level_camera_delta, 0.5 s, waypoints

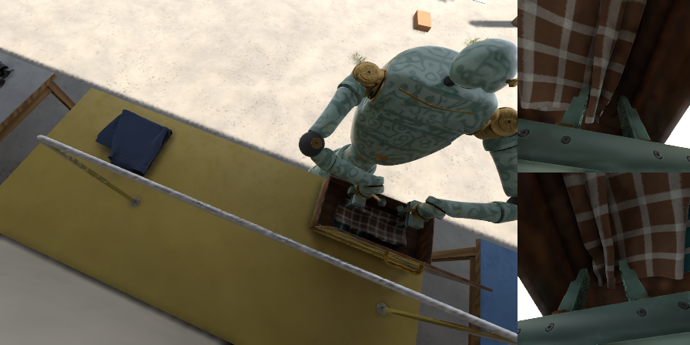R 489 1019 312, 0 100 -1, -36 -1 -93, 44. L 712 1020 226, 0 100 -1, 36 1 93, 44. Base. Camera 1073, 6 92 40, 100 -6 0

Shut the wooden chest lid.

R501497504501500499500 L501497503502500499500
